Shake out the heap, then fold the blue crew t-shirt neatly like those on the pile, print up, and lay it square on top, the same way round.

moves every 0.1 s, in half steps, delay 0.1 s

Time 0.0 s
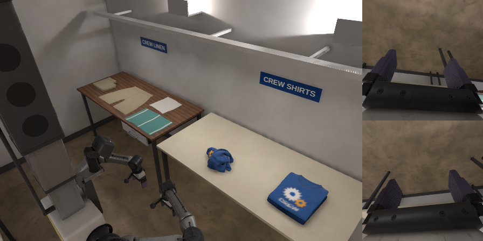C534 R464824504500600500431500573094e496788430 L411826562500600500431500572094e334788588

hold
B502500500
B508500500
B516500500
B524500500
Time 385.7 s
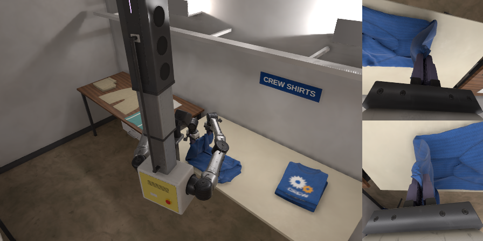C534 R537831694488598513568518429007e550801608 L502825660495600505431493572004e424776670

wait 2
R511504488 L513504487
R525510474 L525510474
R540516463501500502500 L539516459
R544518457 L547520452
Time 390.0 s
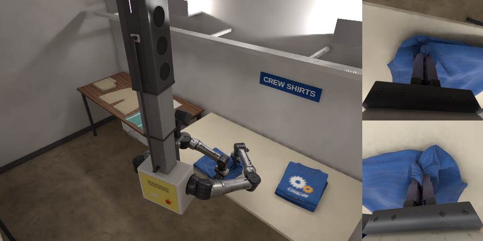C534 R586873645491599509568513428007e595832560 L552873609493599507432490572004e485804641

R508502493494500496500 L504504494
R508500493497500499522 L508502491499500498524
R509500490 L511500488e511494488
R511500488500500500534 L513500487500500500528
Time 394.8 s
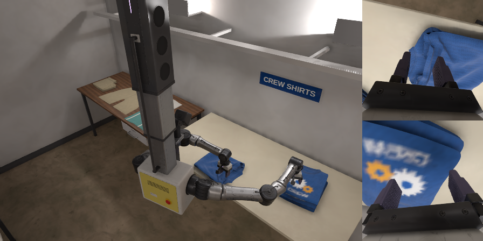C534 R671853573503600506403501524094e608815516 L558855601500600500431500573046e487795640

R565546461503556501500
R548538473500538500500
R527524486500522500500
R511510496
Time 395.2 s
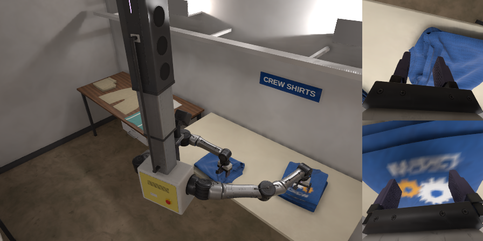C534 R682861565504600506417500556094e608816525 L558855601500600500431500573046e487795639

hold
R500500500
hold
hold
R500504500
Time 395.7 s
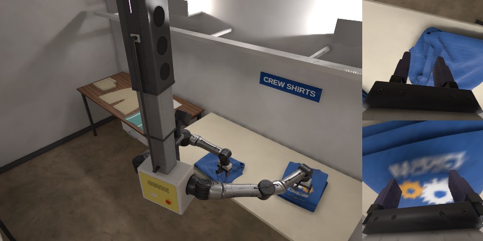C534 R683862565504600506419500558094e608816527 L558855601500600500431500573046e487795639

R500506500
R500510500
R501512502
R500514500
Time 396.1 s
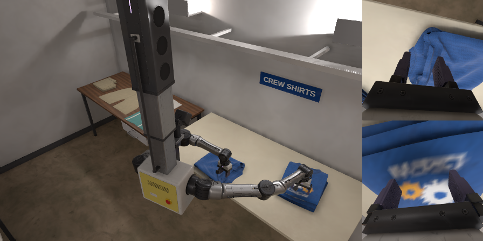C534 R683863565504600506419500558094e608817527 L558855601500600500431500573046e487795639

R500514500
R500512500
R498510501
R498508501
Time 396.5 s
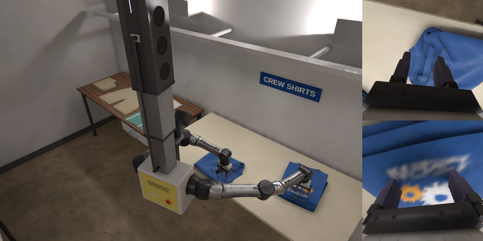C534 R683865565504600506419500558094e607818528 L558855601500600500431500573046e487795639

hold
hold
hold
hold
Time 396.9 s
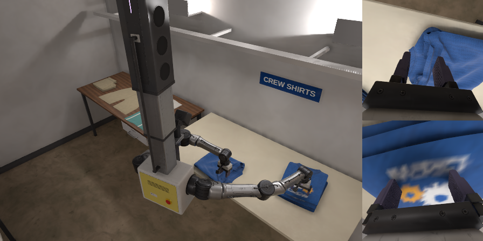C534 R683866565504600505419500558094e607818528 L558855601500600500431500573046e487795639

hold
R498508501
R497508499
R494508496
R489508491
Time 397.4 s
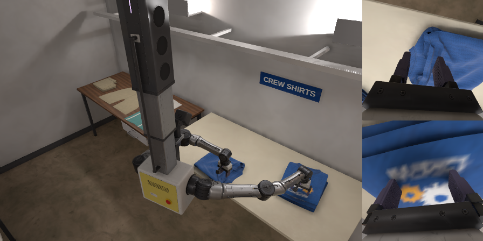C534 R683866565504600505419500558094e607818527 L558855601500600500431500573046e487795639

R484508484
R478508480e500500451
R475506477
R474506475
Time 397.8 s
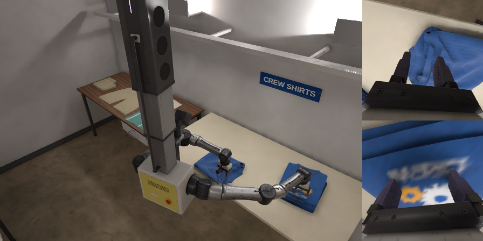C534 R680866562504600506419500558094e607819520 L558854601500600500431500573046e487795640

R477506476
R481506481
R485506488
hold
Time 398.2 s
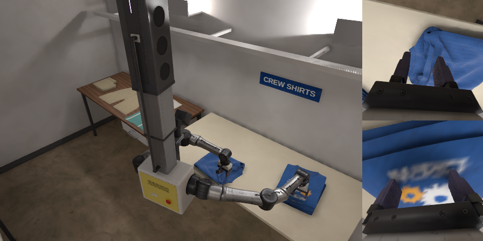C534 R677866559504600506419500558094e607818510 L558855601500600500431500573046e487795640

hold
hold
R488508496500502500500
R476508491
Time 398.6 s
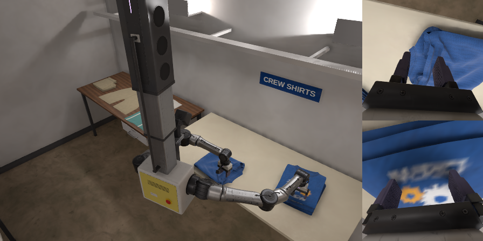C534 R676866558504600506419500558094e607818509 L558854601500600500431500573046e487795639

R464508487500502500500
R455506486499504503500
R451506485499504503500
R447508488501504502500
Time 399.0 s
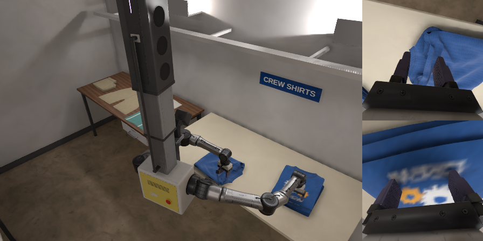C534 R669866556504600505420500561094e606817501 L558854601500600500431500573046e487795639

R446508489501504502500
R446506491499504503500
R447504493499504503500
R447504495501504502500
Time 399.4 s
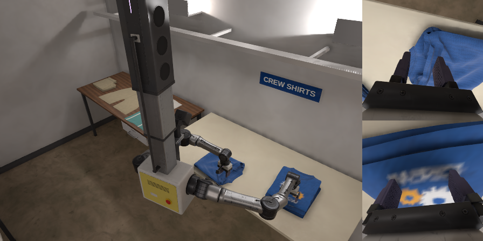C534 R659866553503600504422500563094e603813492 L558855601500600500431500573046e487795639

R447504495501504502500
R447506495
R447506499499502503500
R446506502
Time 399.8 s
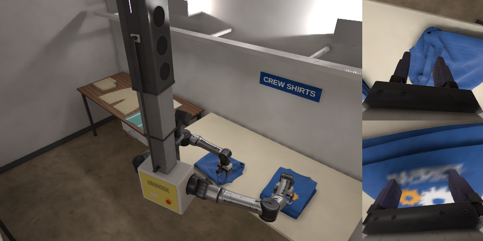C534 R649866552503600504424500565094e601808485 L558855601500600500431500573046e487795640

R446504504501502502500
R446506502501504502500
R446506504
R447504506501502502500
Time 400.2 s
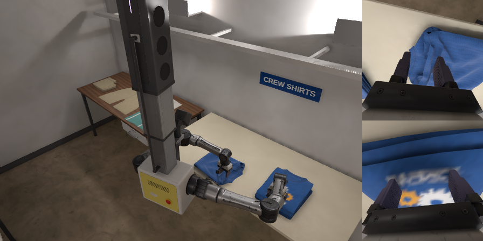C534 R640866553503600503426500567094e600804481 L558855601500600500431500573046e487795639

R448506509501502502500
R452506508501504502500
R460506507
R470506506
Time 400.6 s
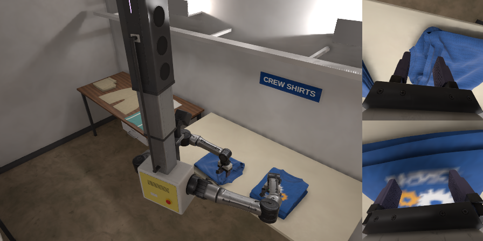C534 R629866554503600503428500569094e599802479 L558854601500600500431500573046e487795639

R482504504
hold
hold
hold
hold
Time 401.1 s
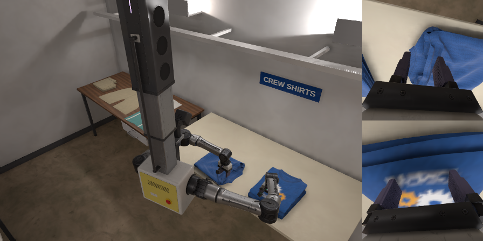C534 R626866554502600503428500569094e598801478 L558854601500600500431500573046e487795639

R484506503
R472506505
R460506507501500502500
R452508508499500503500
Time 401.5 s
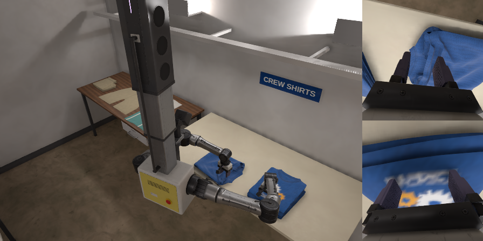C534 R624866555502600502428500569094e598801478 L558854601500600500431500573046e487795639

R446506508
R443506507
R444504509501498502500
R446504508499498503500
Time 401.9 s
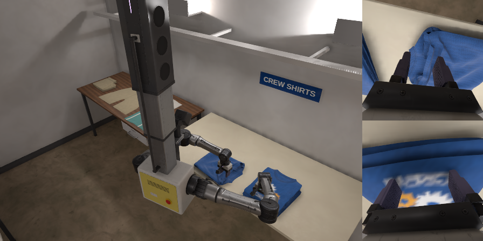C534 R614867556502600502428500569094e598800478 L558855601500600500431500573046e487795639

R444504509
R444504509
R448504507
R453504506499498503500
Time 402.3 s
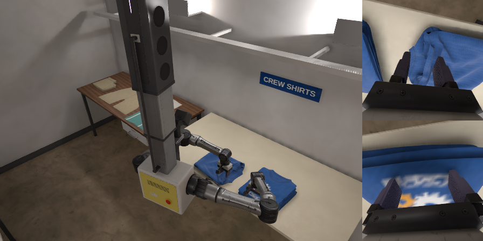C534 R603866558501600501427500569094e598801478 L558855601500600500431500573046e487795639

R460504505
R470504506
R482504504
hold
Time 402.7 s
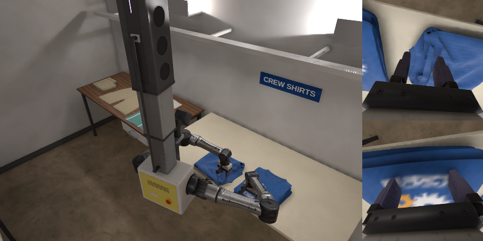C534 R595866559500600500427500568094e599802479 L558855601500600500431500573046e487795639

hold
R498504501
R498504501500500500500
R500502500
R503492501
R503480503
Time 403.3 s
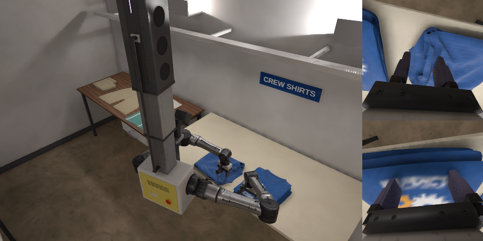C534 R594867559500600500427500568094e599803479 L558855601500600500431500573046e487795639

R509472508
R517468511
R525476519
R534484526502502499500
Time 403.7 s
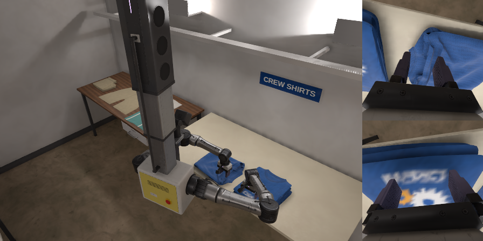C534 R596862560500600500427500568094e599802479 L558855601500600500431500573046e487795639

R546490535
R557492544501502497500
R569492552501502497500
R575494559501504497500e518540559
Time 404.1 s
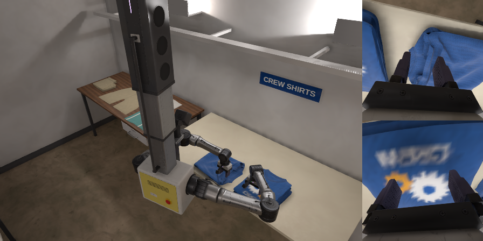C534 R603859566500600501428500569094e601808485 L557855601500600500431500573046e487795639

R581494563503504497500e518534564
R586494566
R589496569501502497500
R588498571501502497500
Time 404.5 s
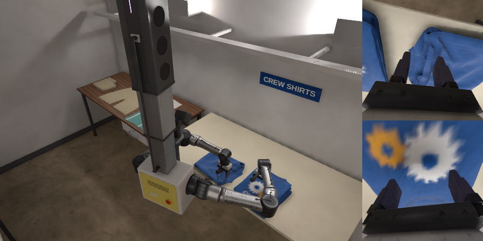C534 R622858580501600502429499571094e605816499 L558855601500600500431500573046e487795639

R584498571503502497500
R580498568502502495500
R577500564
R573502564501502496500
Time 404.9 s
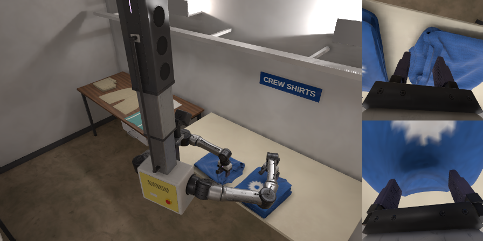C534 R639857594502600504430499572094e607822518 L558855601500600500431500573046e487795639

R571508566502502495500
R572516568
R563522559502500495500
R547522545504500494500
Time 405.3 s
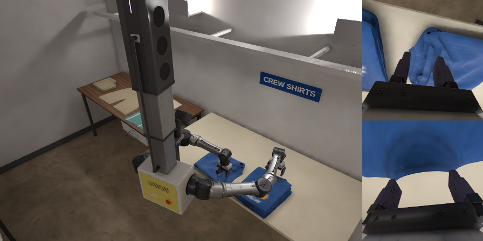C534 R652858606504600504431499572094e605821540 L558855601500600500431500573046e487795639

R527526524
R511528509
R504530501
R502532499
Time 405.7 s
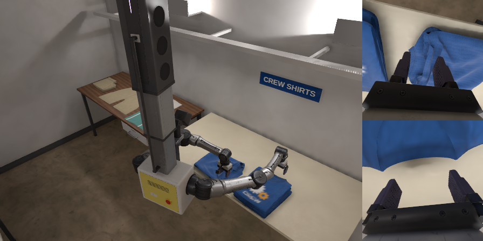C534 R661864614505600506431499572094e602820552 L558855601500600500431500573046e487795639

R500534500
R499540498
R499540498
R499540498
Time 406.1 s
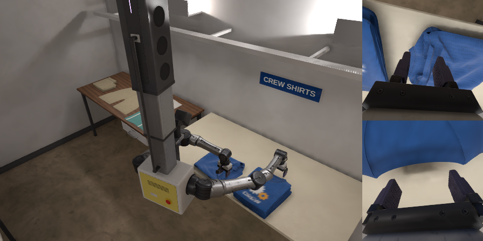C534 R661870614506600506431499572094e601823553 L558855601500600500431500573046e487795639

R497538499
R497530499
hold
R502504499
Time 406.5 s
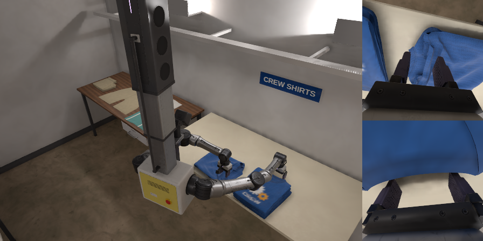C534 R661878614506600506431500573094e600826554 L557855601500600500431500573046e487795639

hold
hold
hold
hold
R497500497498500501500
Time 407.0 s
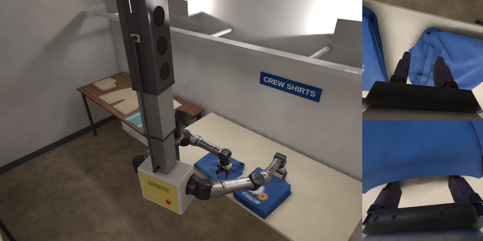C534 R661878614506600506431500572094e600826554 L558855601500600500431500573046e487795639

R491500492497500503500
R487500486495500504500
R481502483496500506500
R481502481496500506500
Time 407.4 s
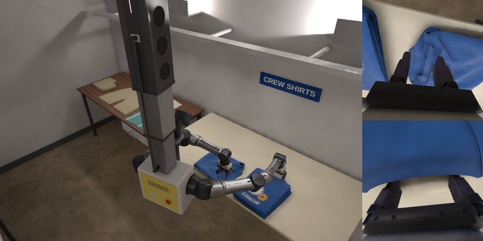C534 R659878612504600504431500572094e600827552 L558855601500600500431500573046e487795640

R481502481496500506500e511500475
R482500485497500503500
R484500484
R481502483499500503500
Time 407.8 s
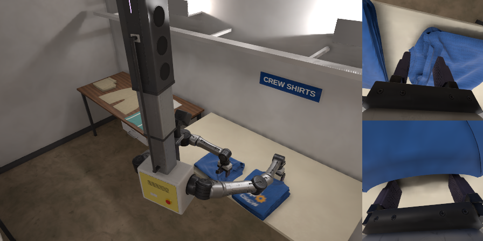C534 R655878609501600501431500573094e602827547 L558855601500600500431500573046e487795640

R483502482
R485500488
R490500491498500501500
R494500496
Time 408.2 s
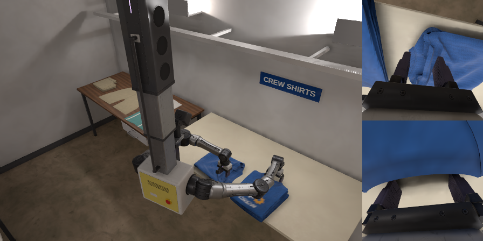C534 R652878606500600501431500573094e603829541 L558855601500600500431500573046e487795640

hold
R499500498
hold
R500498500
R509492508 L499502498500502500500
R515478514500498500500 L499504498501502502500
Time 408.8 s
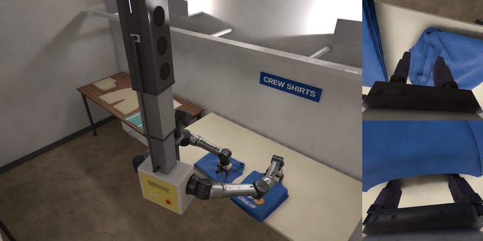C534 R652878606500600500431500573094e603829540 L558855601500600500431500573046e487795640

R512454515500486500500 L498506501501504502500
R503430509500472500496 L498506501503504501503
R498422505500464500500 L497506499503504501500
R494426506500460500493 L497506497503506503500
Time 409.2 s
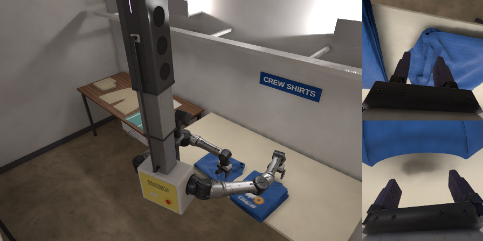C534 R654869608500600500424500565094e603825543 L557856601499600501433499574046e487796639

R489450510502446499500 L497506499503506503500
R484472514504430501500 L498506501503504501500
R475486515503424501500 L496506501503504501500
R470486519503422501495 L496508499503506501500
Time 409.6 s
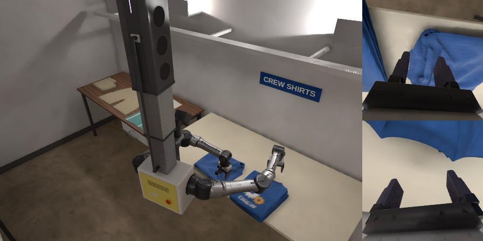C534 R651858610500600502403499525087e605820543 L557857601498600503436496577049e488796638

R464488523504422501500 L496508499503506503500
R458488525504422501497e502492495 L497506499503506503503
R453490524504422501500 L497506499503504501500
R450490528504422501500 L497506499503504501500
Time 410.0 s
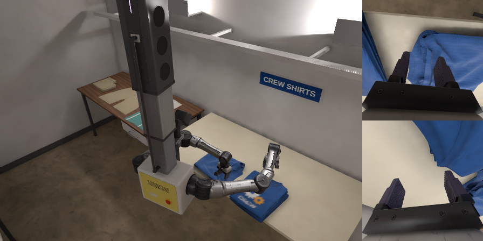C534 R643855615498600504405499469079e605820542 L556859600496600506440493579049e488796638

R447494531504422501500 L496506499503506503500
R447496531504422501495 L496506499503506503504
R447496529503422501500 L498508501503504501500
R447496531503422501500 L497508499503504501500
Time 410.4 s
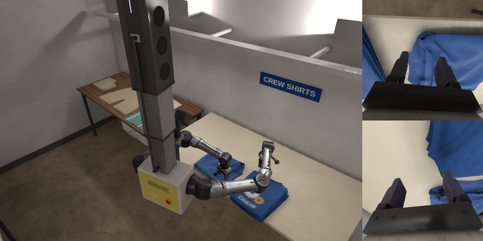C534 R632854621495600505437501422074e605820543 L555860600495600508443490581053e489797637

R447498531505422502500 L497506499503506501500
R451500530507422502496 L497506499503506503500
R451506530508422499500 L497508499503506503500
R452510531510422499500 L497508499503506501503
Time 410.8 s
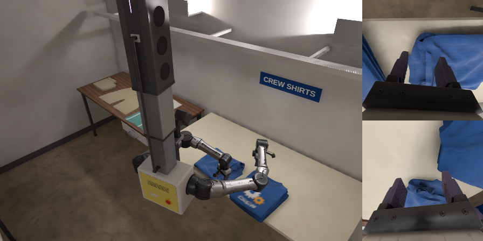C534 R621853627492600505490504401070e603821547 L555861600493599510446488583053e489797636

R452516531513424500500e494506515 L496506501503504501500
R450520532513424500500e494506513 L496506499503504501500
R448524535512422498500 L497506499503506501500
R447530535510422499496 L497508499503506503500
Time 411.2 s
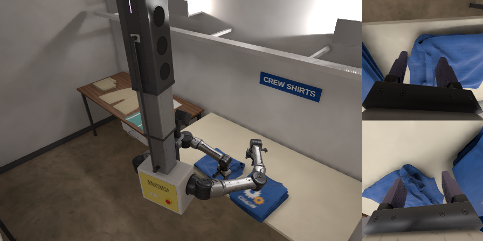C534 R611857634489599508544512411070e602822550 L554863600493599512449486585056e490797636

R447532535511426501500 L497506499503504503500
R452530531511432501500 L497506499503504501500
R465522522508450499500 L497504499503504501500
R480512511504470499500 L498504501
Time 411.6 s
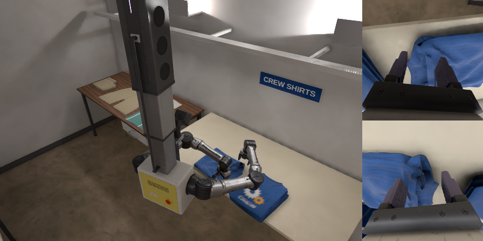C534 R600863641485599509582517446066e599826556 L553864600492599515452483586056e490798635

R493506504
hold
hold
hold
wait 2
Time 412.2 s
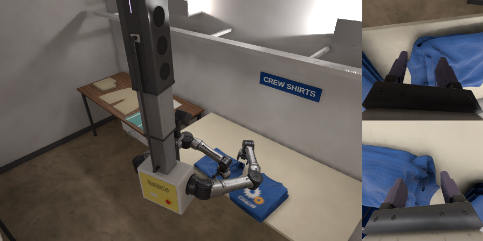C534 R599864642485599508586517453066e598827557 L553864600492598515453483586056e490798635

R499510498 L500510500
R499524496500500500497 L502524499e504508494
R498536494 L501536497
R498540494 L501538497500500500497
R499536496500500500496 L500536500
